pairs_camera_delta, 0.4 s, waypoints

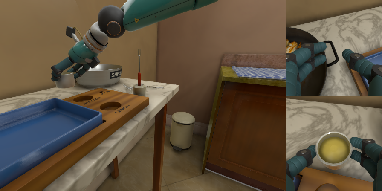R -256 -67 412, -76 51 40, 26 -33 91, 49, tips 0 -34 145, 12 32 146, -12 32 146. L -416 -47 -4, -48 40 78, 78 -23 59, 25, tips 0 22 146, 12 -21 147, -12 -21 147. Base. Head -46 20. Camera 1073, 0 -94 -34

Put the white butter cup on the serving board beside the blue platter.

R: position x=+53 y=+21 z=-33 rotation rx=+0.0 ry=-12.9 rz=-5.1 grip=-14 thumb thumb_x=+0 thumb_y=+12 thumb_z=-3 index index_x=+0 index_y=-8 index_z=-1 middle middle_x=+0 middle_y=-9 middle_z=-2 | L: position x=+0 y=+0 z=+0 grip=+1 thumb thumb_x=+0 thumb_y=+0 thumb_z=+0 index index_x=+0 index_y=+0 index_z=+0 middle middle_x=+0 middle_y=+0 middle_z=+0
